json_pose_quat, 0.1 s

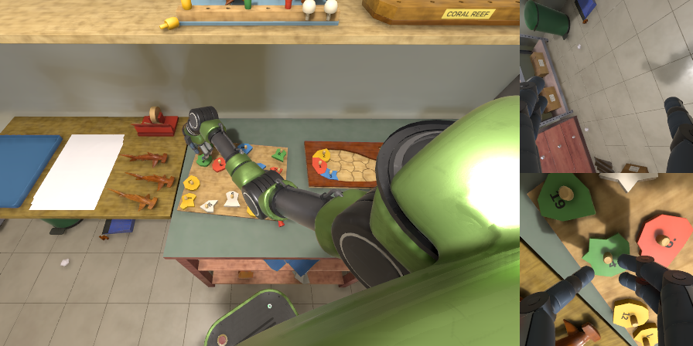R 738 -153 63, 0 0 -100, -88 -47 0, 26, tips 0 -22 145, 12 21 146, -12 21 147. L 189 526 2, 59 14 -80, -72 -36 -60, 126, tips 0 75 145, 12 -74 147, -12 -74 147. Base. Head -32 56. Camera 94 -37 819, 47 -30 -83, -53 -85 0
{"right": {"position": [0.738, -0.153, 0.063], "rotation": [0.001, 0.857, -0.515, 0.000], "gripper": 0.026, "thumb": [0.000, -0.022, 0.145], "index": [0.012, 0.021, 0.146], "middle": [-0.012, 0.021, 0.147]}, "left": {"position": [0.189, 0.526, 0.002], "rotation": [0.231, -0.793, 0.518, -0.222], "gripper": 0.126, "thumb": [0.000, 0.075, 0.145], "index": [0.012, -0.074, 0.147], "middle": [-0.012, -0.074, 0.147]}, "base": [0.000, 0.000, 0.000], "head": [-0.557, 0.977]}

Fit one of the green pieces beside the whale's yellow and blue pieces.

{"right": {"position": [0.737, -0.153, 0.057], "rotation": [0.002, 0.855, -0.518, 0.000], "gripper": 0.020, "thumb": [0.000, -0.017, 0.145], "index": [0.012, 0.017, 0.146], "middle": [-0.012, 0.016, 0.147]}}
